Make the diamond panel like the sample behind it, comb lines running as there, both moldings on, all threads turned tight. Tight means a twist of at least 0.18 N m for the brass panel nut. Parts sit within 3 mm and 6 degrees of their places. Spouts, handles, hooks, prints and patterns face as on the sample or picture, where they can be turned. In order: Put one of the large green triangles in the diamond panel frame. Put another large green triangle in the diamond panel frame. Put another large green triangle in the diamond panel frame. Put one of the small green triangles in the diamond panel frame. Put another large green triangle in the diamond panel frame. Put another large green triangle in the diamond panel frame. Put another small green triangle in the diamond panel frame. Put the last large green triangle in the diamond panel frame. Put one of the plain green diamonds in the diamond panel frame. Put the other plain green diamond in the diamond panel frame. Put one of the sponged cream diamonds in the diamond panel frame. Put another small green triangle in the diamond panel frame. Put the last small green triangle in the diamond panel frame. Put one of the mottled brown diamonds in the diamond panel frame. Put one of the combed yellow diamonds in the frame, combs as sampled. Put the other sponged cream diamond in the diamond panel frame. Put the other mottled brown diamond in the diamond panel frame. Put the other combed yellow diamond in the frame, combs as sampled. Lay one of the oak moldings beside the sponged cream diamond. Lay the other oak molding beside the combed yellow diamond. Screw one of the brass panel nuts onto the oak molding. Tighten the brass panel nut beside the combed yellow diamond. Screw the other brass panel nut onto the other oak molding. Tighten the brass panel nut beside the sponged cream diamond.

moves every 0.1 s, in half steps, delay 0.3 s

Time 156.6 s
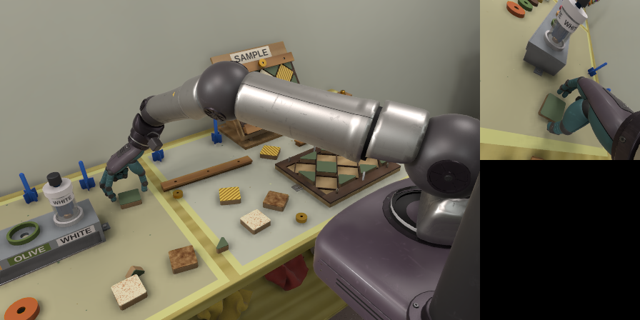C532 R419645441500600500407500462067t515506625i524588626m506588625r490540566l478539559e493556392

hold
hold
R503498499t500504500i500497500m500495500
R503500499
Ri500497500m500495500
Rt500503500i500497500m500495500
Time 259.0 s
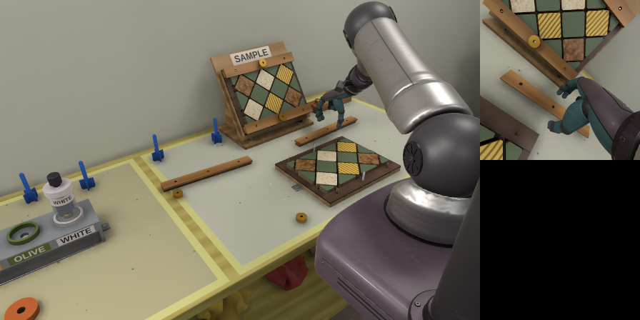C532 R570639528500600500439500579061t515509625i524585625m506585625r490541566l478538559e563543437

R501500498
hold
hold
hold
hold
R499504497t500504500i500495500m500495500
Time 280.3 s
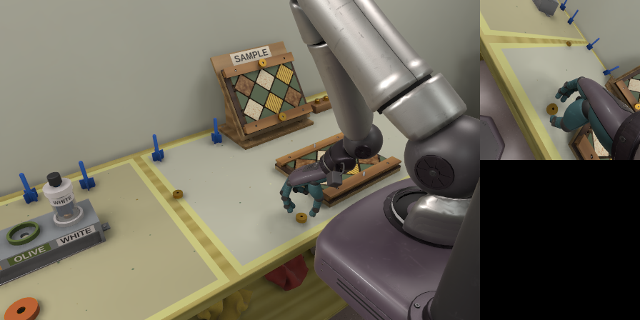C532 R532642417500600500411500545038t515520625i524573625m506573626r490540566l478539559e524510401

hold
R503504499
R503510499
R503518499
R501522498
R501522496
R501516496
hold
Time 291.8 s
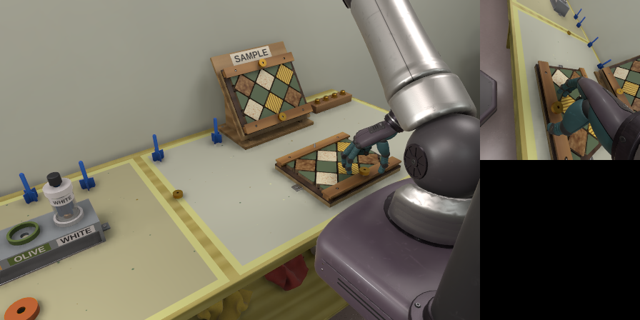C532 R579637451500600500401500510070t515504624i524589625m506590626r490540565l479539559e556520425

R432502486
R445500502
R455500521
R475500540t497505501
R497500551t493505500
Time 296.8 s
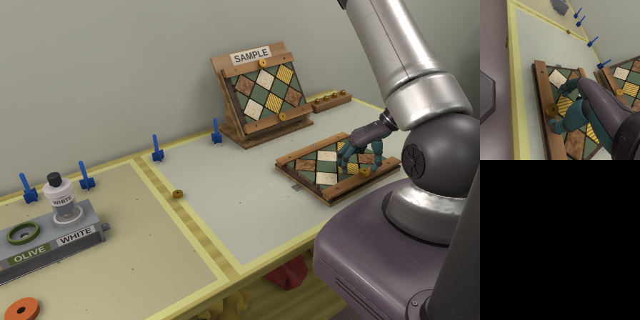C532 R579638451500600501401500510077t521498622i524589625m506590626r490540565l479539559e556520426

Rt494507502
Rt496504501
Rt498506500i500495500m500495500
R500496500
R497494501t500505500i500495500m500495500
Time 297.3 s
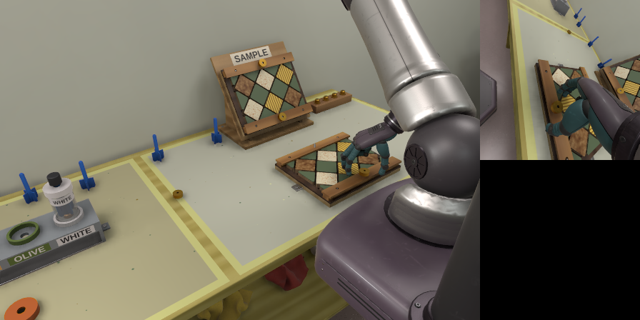C532 R579638451500600500401500510071t515504624i524589625m506590626r490540565l479539559e556521426

Rt500505500i500495500m500495500
Rt500505500i500495500m500495500
Rt500504500i500495500m500495500
Rt500504500i500495500m500495500
Rt500504500i500495500m500494500
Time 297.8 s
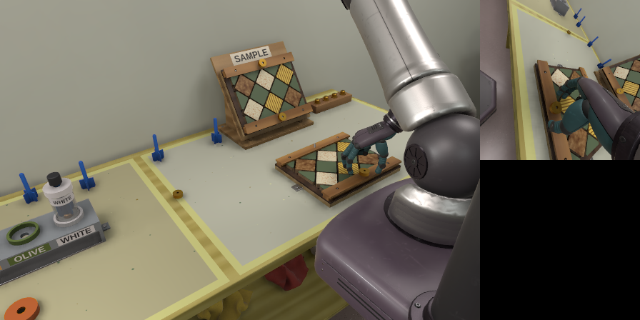C532 R578638451500600500401500510055t515511624i524581625m506582626r490540565l479539559e556520425

Rt500504500i500495500m500494500
R501500498t500504500i500495500m500494500
R501502498t500504500i500495500m500494500
Rt500504500i500495500m501494500
Rt500504500i500495500m501494500
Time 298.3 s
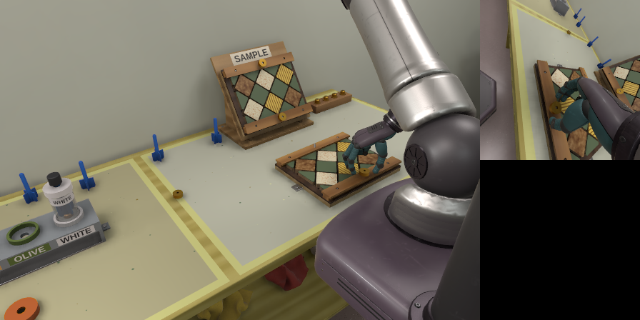C532 R578638451500600500401500510041t515517624i524573625m506573626r490540565l479539559e556520425

Rt500504500i500494500m500494500
Rt500504500i500494500m500494500
Rt500505500i500494500m500494500
Rt499505500i500494500m500494500
Rt499505500i500499499m500499499
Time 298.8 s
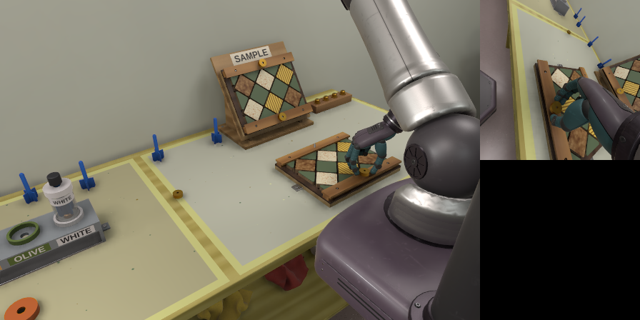C532 R578638451500600500401500510024t516524624i524564626m506562626r490540565l479539559e556521426

R501498498500502500500t500504499i499497499m500497498
R501500498500516500500t501509497i499495498m499495497r500500498l500500498
R501498498500534500500t501513497i498492498m499492497r500500497l501500497
R501498498500554500500
R501498498500570500500t503513497i499492498r500500497l501501497
R501498498500578500500i499493498r500500497
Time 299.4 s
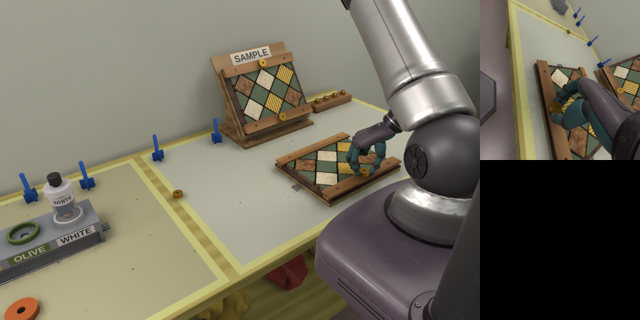C532 R578638451500600500402500518020t514526624i524562625m506560625r490540564l479539558e556520425

R501498498500582500500t507513497m500492497l500500498e485474479
R501498498500584500500t510514497r500500497l500500498
R503498499500584500500
R503498499500584500500t512514497i498496499m499490496r499501497l500501498
R504498500501584498500
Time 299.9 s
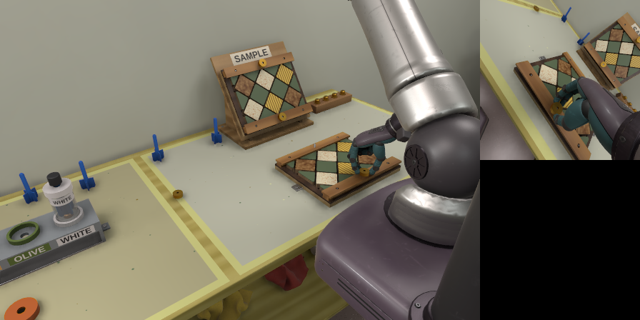C532 R578638451500600500421500561020t509526624i524560625m506561626r491540560l479540554e554515421

R501498496500584500500
R498498495500582500500t513513497i499494498m500493497r500501499l500501499e446486468
R498498495500574500500
R496498494500560500500
R496498494500540500500i498494498m499492496r500502499
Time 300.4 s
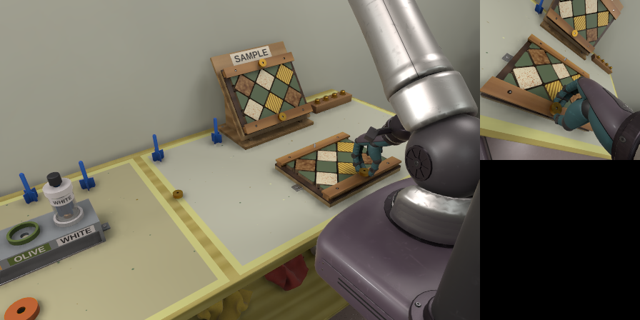C532 R579638452500600500470500595018t508527623i524560626m506560626r490541557l478541552e548510416

hold
hold
Ri497493497m500491496
hold
hold
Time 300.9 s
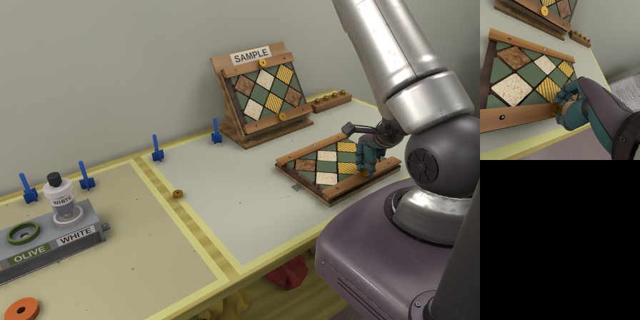C532 R579638452499600500503500600016t505529623i525560625m506560626r490543556l478542551e542510413

Rt509505500i499496499m499495498
R495496496t500501500i500499500m499500500
Rt500498500i500502500m500502500
Rt502495500i500504500m500504500
Rt505488501i501513500m500512499r500499502l500499501
R500498500501496498500t510488502i500514500m501512499r500496504l500500503
R500498500501478498500t509495501i499509500r500499505l500499504
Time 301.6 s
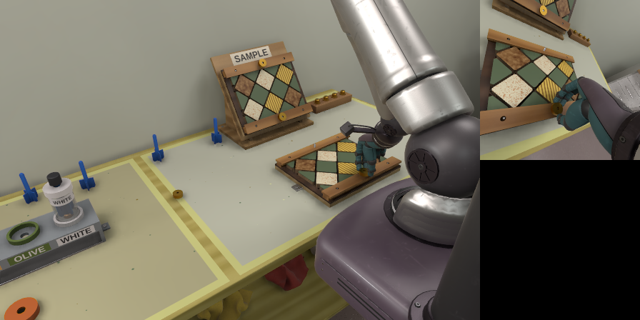C532 R578638451499600500503500600019t502528622i525562625m506563626r490543556l478542551e541509412

R501500498500456500500t506501501i499502500m500502500r500499503
R503500499500430500500t503503500m500499500r500501504l501498504
R503500497500410500500m500498500e557514536
R503498497500398500500r500501503l501499503
R501500496499396502500r500500502
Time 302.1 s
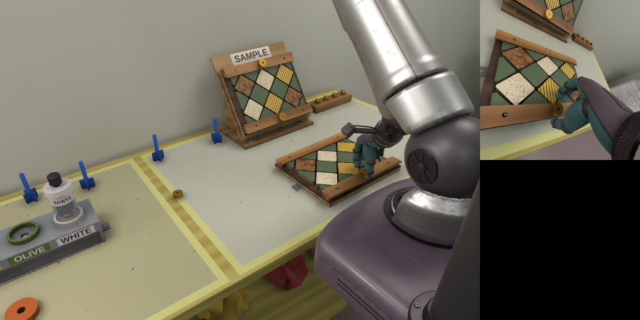C532 R578638451500600500488500599041t513519624i524574625m506575625r490541561l478540555e546509414

R501498496499408502500t501500500
R502500494499424502500r500499501l500500501
R501498496500450500500
Rr500499501
hold
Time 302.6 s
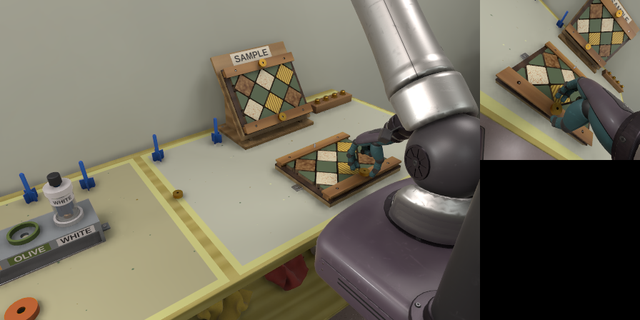C532 R578638451500600500424500565039t515520624i524574625m506573625r490541565l479539559e555514421

hold
hold
R503498499t500504500i500495500m500495500
hold
R503500499t500504500i499494500m500495500
R503502499t500503500i499495500m500495500
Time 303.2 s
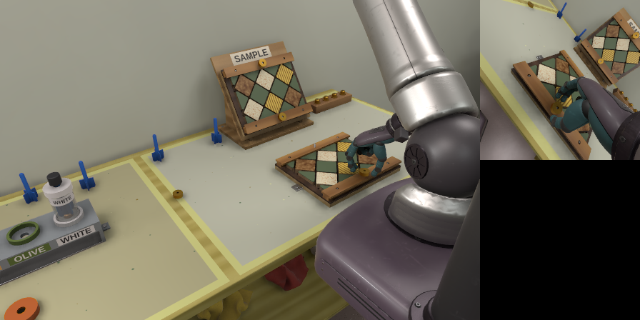C532 R578638451500600500417500556038t515520624i524574625m506573625r490540566l479539560e556515422

Rt500503500i500495500m500495500
Rt500503500i500495500m500495500
Rt500504500i500494500m500495500
R501500498500502500500t500501500i500498500m500499500
R501500496500514500500t500505499i499497499m500498499r500500499l500500499
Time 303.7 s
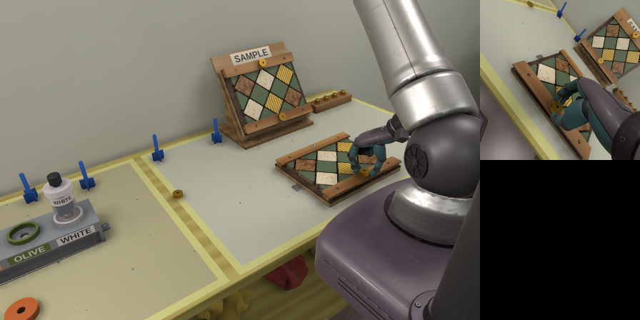C532 R579638451500600500418500557024t515526624i524565626m506565625r490540566l479539560e556515422

R501500496500530500500t501510498i499495498m500495498r500500497l501500497
R501500498500550500500t501512497i499493498m500494497
R501500498500564500500r500500497l501501497
R501500498500572500500t503513497i499492498m499492497r500500497l501500497e474482479
R501498498500572500500l500500498
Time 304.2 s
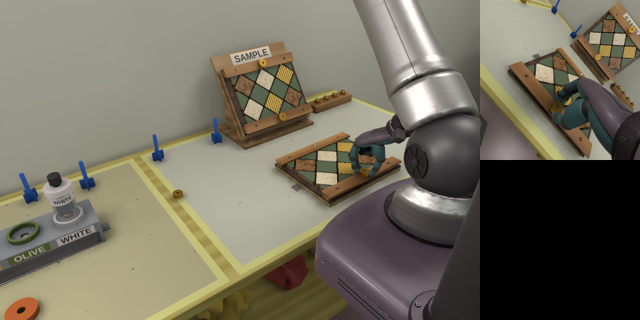C532 R579638451500600500426500568021t514528624i524563626m507564626r490540563l479539557e555514421

R501498498500566500500t507512497r500500497l500500498
R501498496500554500500
R501498496500536500500t510513497i498494498r500501497l500501498
hold
Rt513512497l500501498
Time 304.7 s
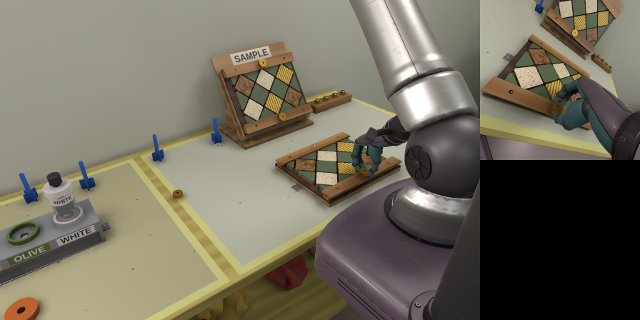C532 R579638451500600500466500594018t509529624i525561625m506562625r491540559l479540554e550510417

Rr499501499
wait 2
R503498499500516500500t517520494i497490496m499489495r500501499l500501500
R503498499500534500500t517528489i497486494m499485493
R501498498500556500500t518529489i497485494r500501499
R501498498500570500500e440498472
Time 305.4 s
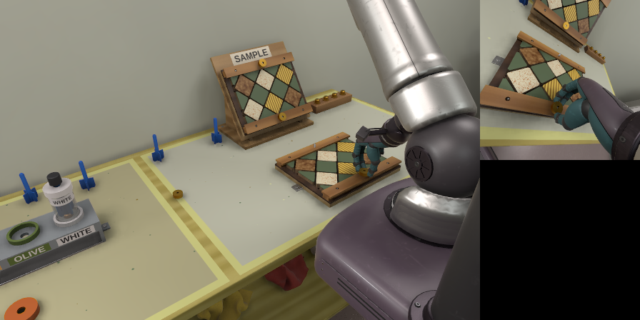C532 R579638451500600500473500596018t508529623i525561625m506563625r490542557l478541551e549510416

R501498498500570500500t520529488m499485493
R501498498500560500500
R501498498500540500500t522528488i495485494
hold
hold
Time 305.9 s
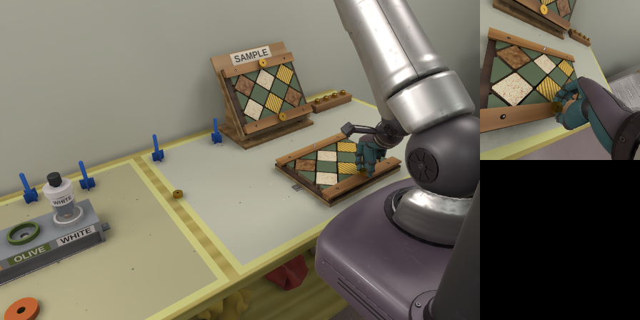C532 R579638451499600500516500599015t506532622i526560625m505562625r490543556l478542551e539509411

hold
Ri495484493
hold
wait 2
R502496501
hold
